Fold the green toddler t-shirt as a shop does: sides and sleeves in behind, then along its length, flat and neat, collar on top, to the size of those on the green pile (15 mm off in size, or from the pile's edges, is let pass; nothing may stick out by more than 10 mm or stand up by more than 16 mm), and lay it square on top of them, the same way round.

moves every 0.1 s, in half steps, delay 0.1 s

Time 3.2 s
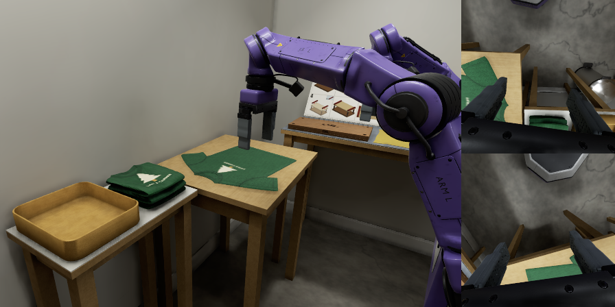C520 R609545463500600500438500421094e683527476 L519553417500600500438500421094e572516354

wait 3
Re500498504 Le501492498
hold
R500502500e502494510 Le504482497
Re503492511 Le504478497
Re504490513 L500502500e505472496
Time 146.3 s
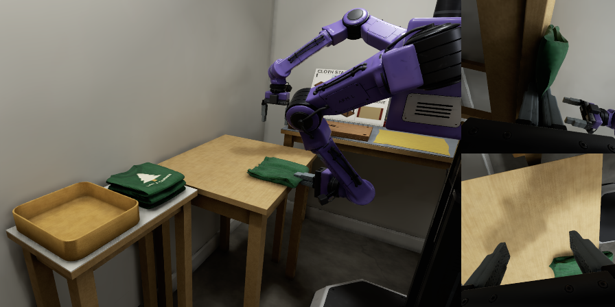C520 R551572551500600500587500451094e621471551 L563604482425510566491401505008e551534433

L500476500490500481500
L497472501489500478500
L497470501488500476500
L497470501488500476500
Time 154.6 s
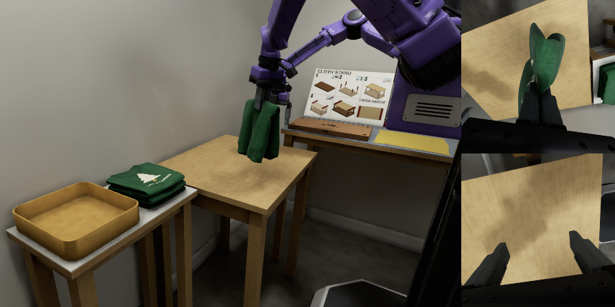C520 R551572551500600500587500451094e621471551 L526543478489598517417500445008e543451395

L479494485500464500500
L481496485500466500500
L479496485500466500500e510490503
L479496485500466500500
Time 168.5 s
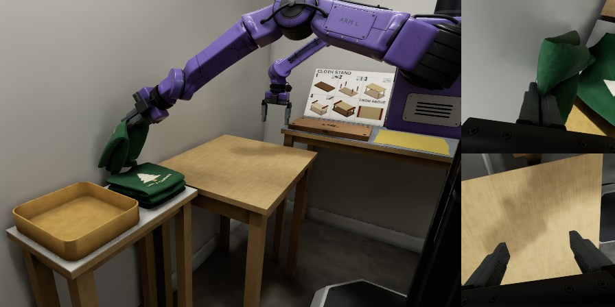C520 R551572551500600500587500451094e621471551 L424554455421557521551581471007e537479424

L515500492
L522500489
L528500485501500503500e523482525
L532500483e527482530
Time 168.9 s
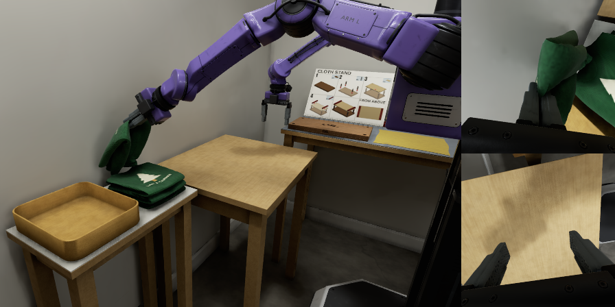C520 R551572551500600500587500451094e621471551 L427554454421557521551581472007e538477425

L534502482501500503500e528486533
L532504481501500503500
L532504481501500503500
L532506481503500504500
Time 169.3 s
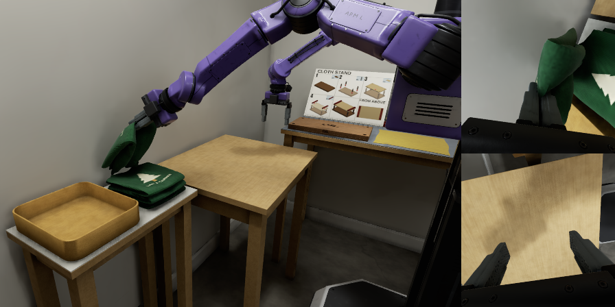C520 R551572551500600500587500451094e621471551 L432554451420556522549582472007e543474430

L532506481
L532506481503500504500
L532508483502500505500
L532512483e516498517
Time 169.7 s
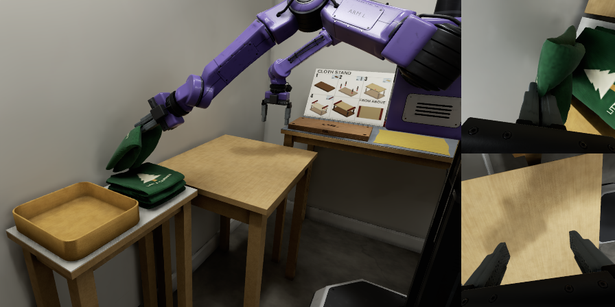C520 R551572551500600500587500451094e621471551 L437555448419554522548583473007e546473433

L530514482502500505500e511496510
L530516482502500505500e505494503
L532518483e503492499
L529520483503500504500e499496497
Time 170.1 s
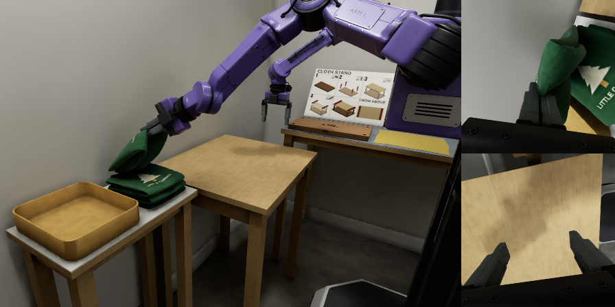C520 R551572551500600500587500451094e621471551 L441558445417552523546585474007e549473435

L528520485503500504500e497498496
L524520488503500504500e497498496
L519516490e496500495
L515512492501500503500e495498493
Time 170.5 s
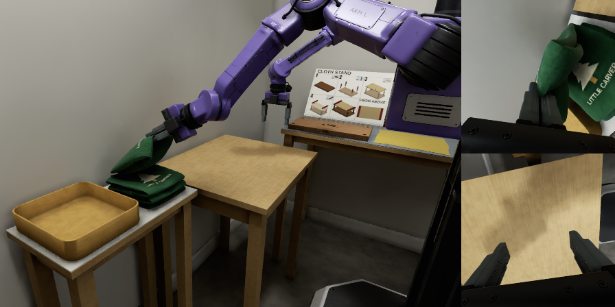C520 R551572551500600500587500451094e621471551 L446561443416550524544586475007e549472435

hold
hold
hold
hold
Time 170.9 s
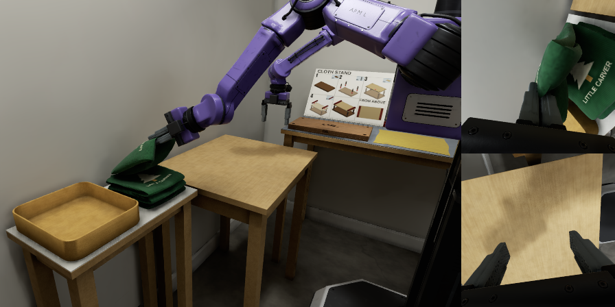C520 R551572551500600500587500451094e621471551 L447562442416549524543587475007e548472434

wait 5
L501500498e490492484
L501502498e476478456
Le462470429
Le454470411
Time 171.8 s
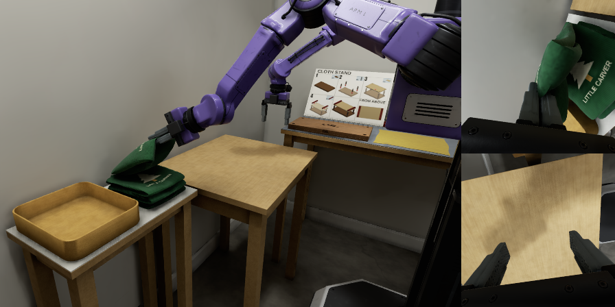C520 R551572551500600500587500451094e621471551 L447562442416549524543587475007e547471432

Le453472399
L501498503e454480393
Le456490389
Le459500387
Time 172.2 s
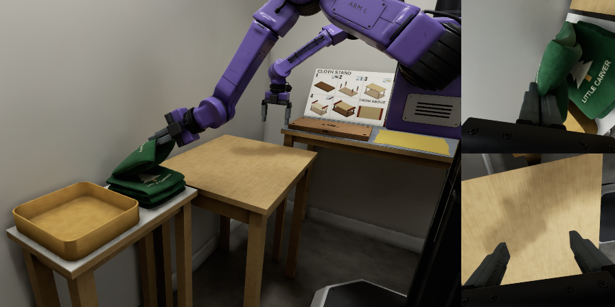C520 R551572551500600500587500451094e621471551 L447562442416549523543587475007e540466418

Le460512385
L499496502e466520390
L499490502500496500500e479514426
L497484501500492500500e494502468
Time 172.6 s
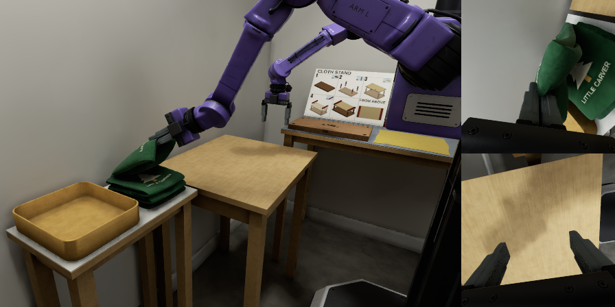C520 R551572551500600500587500451094e621471551 L447562442416549523543587475007e533467401

L499474502500484500500
L499464502500478500500
L499456502500470500500
L498450499500464500500
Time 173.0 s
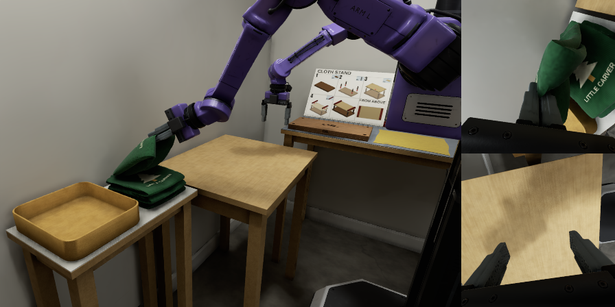C520 R551572551500600500587500451094e621471551 L447559442415549518545587478007e533466398

L500450500500460500500
L503450499500460500500
L505456498501460498500
L508458497500460496500
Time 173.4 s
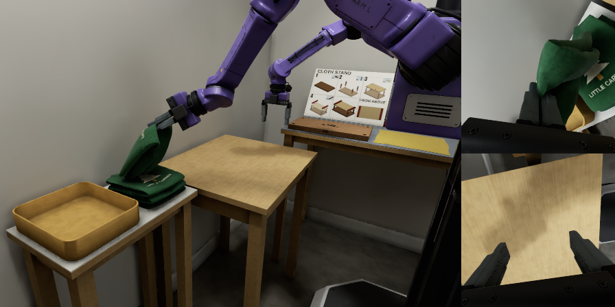C520 R551572551500600500587500451094e621471551 L447551442413549501549587488007e538461407

L513464493500460491500
L516464490501462489500
L522466489502462488500
L526468489502462488500
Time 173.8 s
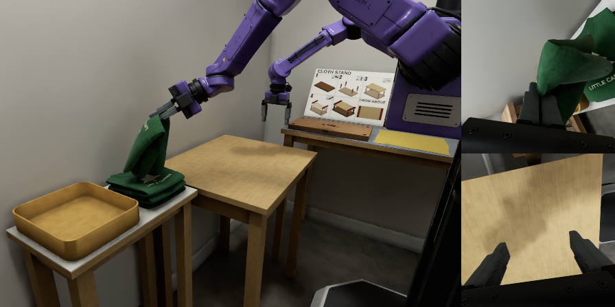C520 R551572551500600500587500451094e621471551 L448545441416552483553585499007e541459412

L530472486500462487500
L532476485501462485500
L533480483503462486500
L535486480503462486500
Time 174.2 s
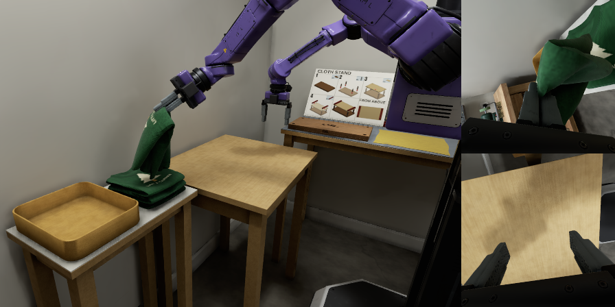C520 R551572551500600500587500451094e621471551 L452540439425557467558581511007e543458413

L535490480504464484500
L537496481507466481500
L540500480510466480500
L541502476513468480500
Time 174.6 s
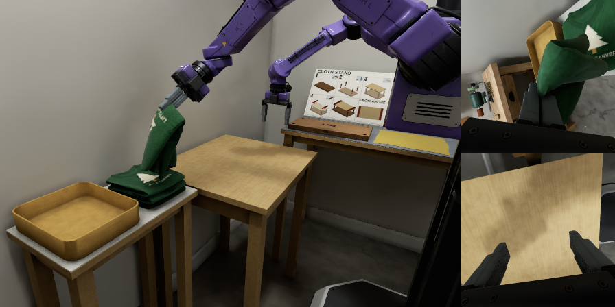C520 R551572551500600500587500451094e621471551 L457539436438564455561576524007e543457414

L544502476513468480500
L547502475513468480500
L550502472513468480500
L553502471513468480500
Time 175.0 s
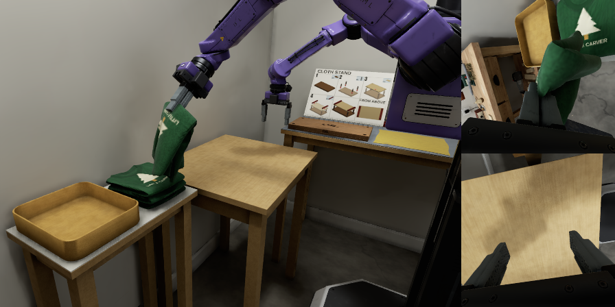C520 R551572551500600500587500451094e621471551 L464539433454573450563567540007e542457410

L553504471514468478500e500488473
L556508470515470479500
L558518467518472478500
L563532465520474479500
